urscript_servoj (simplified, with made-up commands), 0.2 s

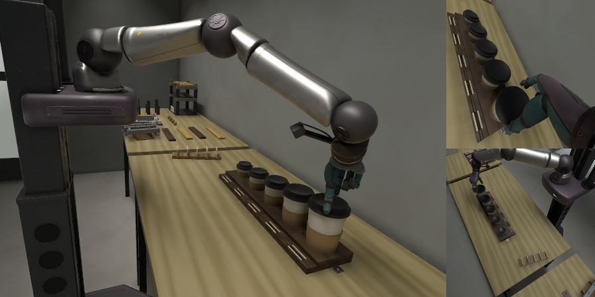R joints 39 81 -34 40 -106 -78 66, 553 -423 156, 0 0 -100, 78 63 0, 96, tips 15 -10 124, 24 103 125, 6 104 125, -10 41 66, -22 39 59. Torso joints 876. Base. Camera 68 -852 448, 39 87 -30, 92 -39 7
servoj([0.6888, 1.4113, -0.5959, 0.7010, -1.8455, -1.3555, 1.1573])
rq_move(0)
set_thumb([0.015, -0.010, 0.124])
set_index([0.024, 0.103, 0.125])
set_middle([0.006, 0.104, 0.125])
set_ring([-0.010, 0.041, 0.066])
set_little([-0.022, 0.039, 0.059])
set_torso([0.876])
set_base([0.000, 0.000, 0.0000])

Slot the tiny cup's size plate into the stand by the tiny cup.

servoj([0.6869, 1.3962, -0.5998, 0.7059, -1.8485, -1.3651, 1.1636])
set_thumb([0.015, -0.010, 0.123])
set_index([0.023, 0.103, 0.125])
set_little([-0.021, 0.039, 0.059])
